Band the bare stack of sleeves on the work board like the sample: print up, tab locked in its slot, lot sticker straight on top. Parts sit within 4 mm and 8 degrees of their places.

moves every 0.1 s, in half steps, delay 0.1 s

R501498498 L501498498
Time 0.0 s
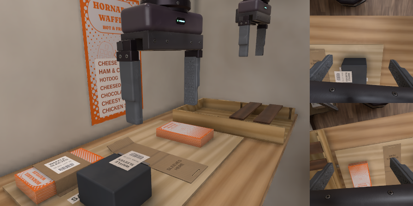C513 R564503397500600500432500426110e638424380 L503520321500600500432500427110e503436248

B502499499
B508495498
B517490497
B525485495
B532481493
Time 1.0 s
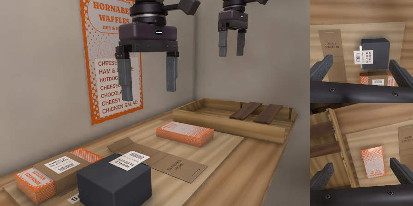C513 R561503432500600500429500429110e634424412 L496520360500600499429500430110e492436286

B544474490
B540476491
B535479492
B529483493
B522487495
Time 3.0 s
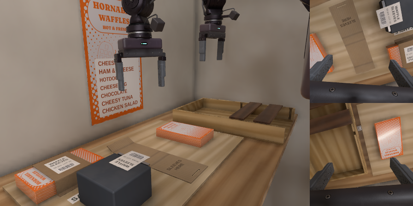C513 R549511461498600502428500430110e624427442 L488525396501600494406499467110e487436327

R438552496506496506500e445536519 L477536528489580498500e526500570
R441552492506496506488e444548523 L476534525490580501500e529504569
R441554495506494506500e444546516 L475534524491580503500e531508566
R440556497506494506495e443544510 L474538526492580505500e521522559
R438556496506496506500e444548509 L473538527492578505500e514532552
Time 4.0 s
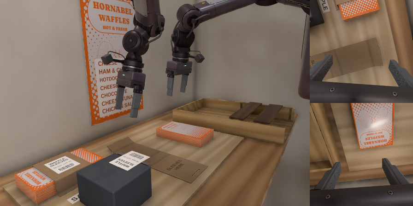C513 R516543460487598512436500424080e596451446 L473547413477597490462500592110e493447352

R450564496505496508500e452556490 L478544526500580512500e474550495
R452564497505496508500 L479546525500580512500e474544488
R457568496506494506500 L483546522502580511500e472542481
R462568496506494506500 L486548522503578509500e466548471
R473562497 L490552520503572509500e464564464
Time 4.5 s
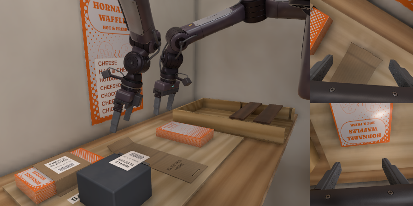C513 R502562459481597515439500420080e585464443 L467560420468594512536500593110e485459346

R487552498502498504500 L491550513505562508500e470558469
R496530499 L496530507504536505500
hold
hold
hold
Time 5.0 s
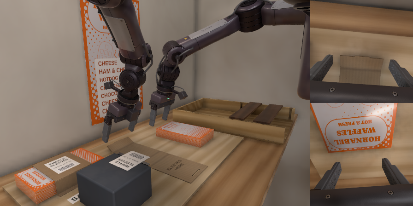C513 R500569459479597516440500420080e582469441 L466568422470592523561500579110e481466341

L501498498500500500500
L501500498
R504498498
hold
hold
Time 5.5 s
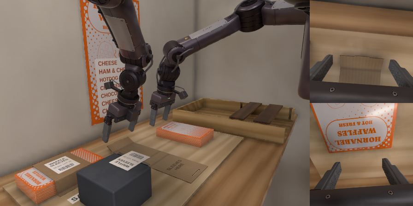C513 R500569459479597516440500420080e583469442 L466568422470593523561500579110e481466341

hold
hold
R510524495 L500520500
R519544489 L499540502499500502488e504534512
R531534482498502499500 L498540503e504538512
R542510475496504495500e522510517 L497526505e504526512
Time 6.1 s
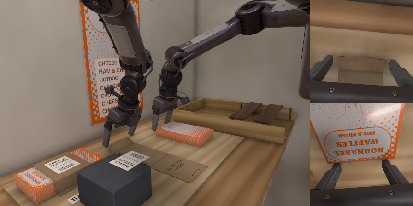C513 R503575457480597515440500420080e584472443 L465574423470593523561501579110e481471343

R557502463493506493500e526500519 L501512503
R566502454491506492500e527498520
R565498452494502491500e525494516
R561500451494498491500e520494513 L503498499502500501500
R554502454494496491500e520496510 L501496498502500501500
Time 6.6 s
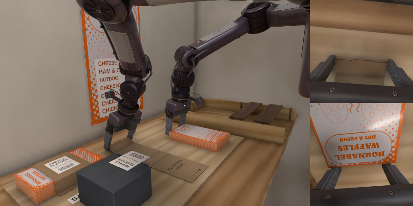C513 R519576446487599510438500422080e592470449 L465576423469592523561500579099e482472343

R548500460494496491500 L501490498503500502500
R542502465 L506492502
R528494475497500498500 L508488510501500503500
R517478489 L515496514
R509458497 L517498521
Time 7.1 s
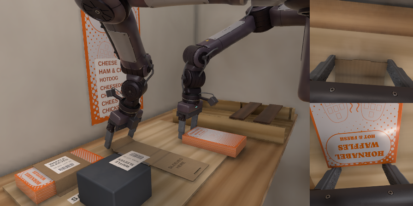C513 R528574439492599506439500421080e597468451 L466575425468591524561501579099e482472344

R531444475496500495500e518464505 L518498524
R564442449493500488500 L521498523
R591456430488500485500 L519498522502500501500
R602478421486500481500e535490513 L519500522
R606496419484500480500e525500509 L518500524
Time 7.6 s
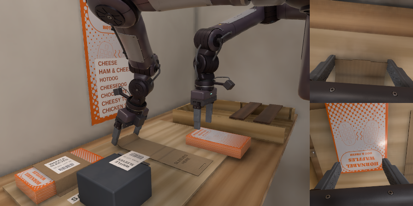C513 R546562425502600498439500421080e605461454 L471575432467591525561500579099e486473350

R602508421486500481500 L518502524
R594524425486500481500 L516504523
R583534435487500484500 L516502520
R551524462492500490500 L511500512
R516508487
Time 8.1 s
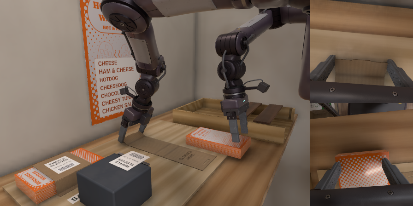C513 R568568408516598487439500421080e610467456 L475576438467591525561501579099e490475356

R501500496
hold
hold
hold
L502498497
L501496496
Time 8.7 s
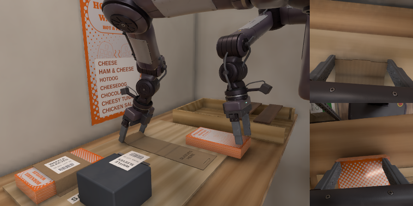C513 R568568408516598487439500421080e609467456 L475576438467591525561500579099e490475356

L501496496
hold
hold
hold
R505504496
R507510493
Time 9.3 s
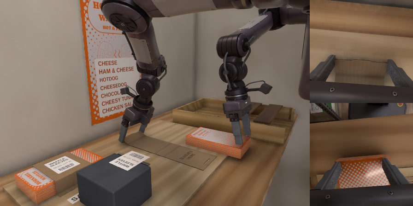C513 R568569408516598487439500421080e609467456 L475576438467591525561500579099e489475355

R505512492e489502495
R503510495e491498496
R502508497e497502501
R505508496e497508498
R505508496e497508498
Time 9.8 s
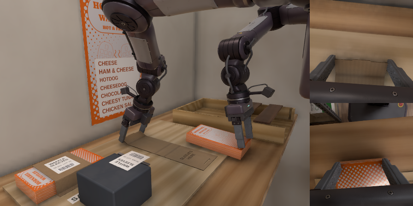C513 R569571406516598487439500421080e608468456 L475575438467591525561500579099e490475356

R504508498e498508499 L502500501
R504506498502500501500 L511498517
R504506498 L525498535
L536496555
L543498566
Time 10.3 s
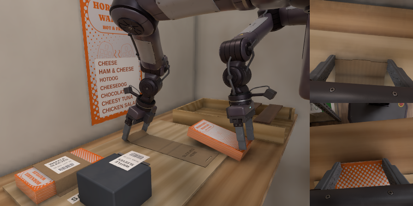C513 R570572406516598488439500421079e609468456 L479576445468591525561500579099e495477362

L550498578
L556498582
L556496568500502500500
L548496543
L535496513
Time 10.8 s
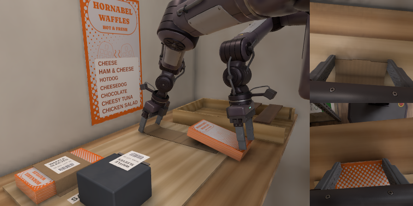C513 R570572406516598488439500421079e608468456 L493576464468592524562501579099e519485377

L527498489
L511498483
L504498491
hold
hold
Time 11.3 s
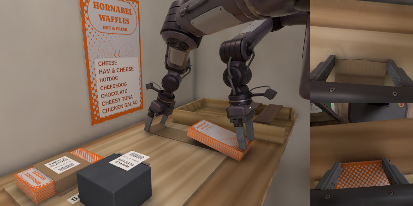C513 R570572406516598488439500421079e609468456 L497576463468591525562501579099e517484376

R501502498
R497500501
R496498502
R495496504
R495494504
R496494502
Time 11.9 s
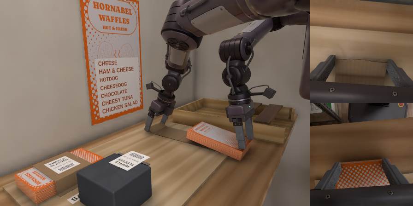C513 R569571406516598487439500421080e609468456 L497576463468591525562501579099e517484376

R497490501
R492486505502500501508
R467482524507500507500
R436480547513500516510 L501498496
R421490558517500521500e489486495
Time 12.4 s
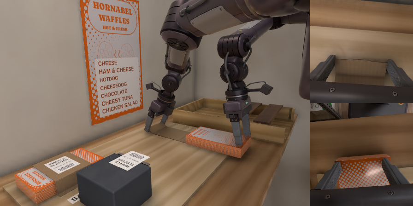C513 R564567411512599491439500421087e608465455 L497576463468591525562500578099e517484376

R422504557517500521500e486494496 L499500494
R454514534510500514500e489502495
R485518509
R499516497
R501510496502498501500 L501496496
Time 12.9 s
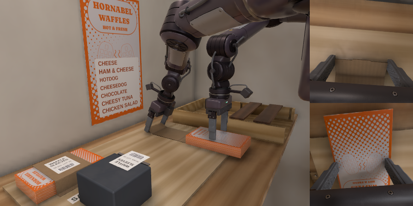C513 R551570421500600500439500421090e606465455 L497576463468592525562500579099e516484376

R498508499500484500500
R495506504501468498500
R490506508500454500500
R489508510500442500500
R487506508501434498500e479488491
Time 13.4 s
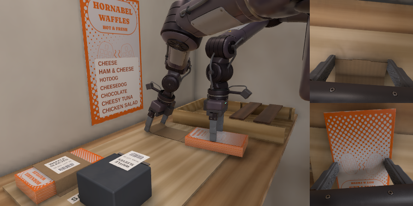C513 R549570422499600500462500408090e605464454 L497576463468591525562500579099e517485376

R487506508501432498500e478486490
R486508510500430500500e480488490
R487506508500430500500e482486488
R492506505500434500500e483488489
R494508501500440500500e485492490
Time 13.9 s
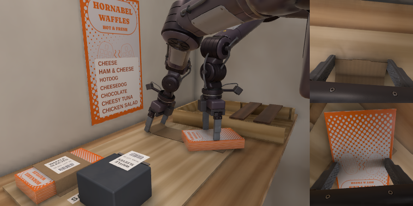C513 R545570425499600500525500403090e601459451 L497576463468591525562500579099e517484376

R500506500500448500500
R504506498500458500500
R504508498500476500500
hold
hold
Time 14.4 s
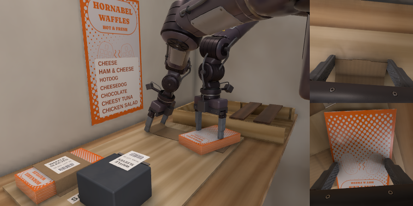C513 R544570426499600500557500418090e600457450 L497576463468591525562500579099e517484376

hold
hold
hold
L501500496
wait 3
R501506496500478500500
R501506496500458500500
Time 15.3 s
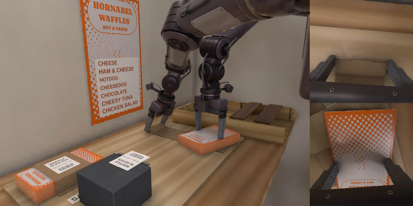C513 R544570425499600500559500419090e600456450 L497576463468591525562500579099e517485376

R501508496500450500500
R502506497500454500500
R502498497500472500500e499504502
R505490496503486499506
R512480493512472493500
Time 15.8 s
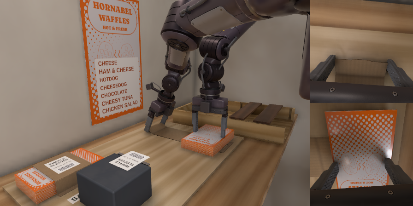C513 R544570425500600500583500445090e599455449 L497576463468591525562500579099e517484376

R518476490524450489511
R518482490531436489500 L500496493
R517488492533434490516
R517492492534434496500
R516496494533434500504
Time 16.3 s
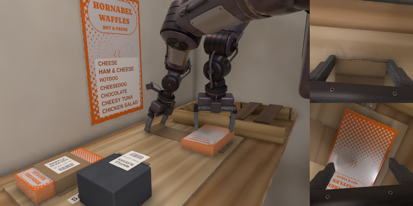C513 R548565424501597525600500493106e588447439 L497576463468591525562500579099e517484376

R514496493533434505500
R510496488532434509500e465488458
R509498487532434514500e465494458
R507500486530434517500e469508470
R505504484526436519500e486534507
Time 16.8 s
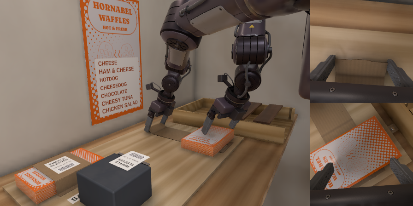C513 R552565422470584546584501554110e579444429 L497576463468591525562500579099e517484376

R505508484520442520500e506554538
R504512491513466513500e514548540
R502514494506488506500e512536529
R499514494e510524521
R501510496e511516517
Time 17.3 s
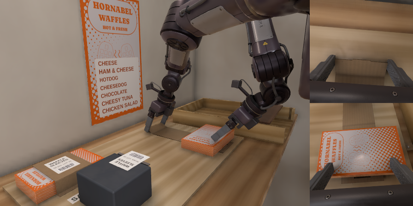C513 R553568420446573541561500579110e581456437 L497576463468591525562500578099e517484376

R501506496e506508509
hold
hold
L503476492495500492500
L508450488490500486500
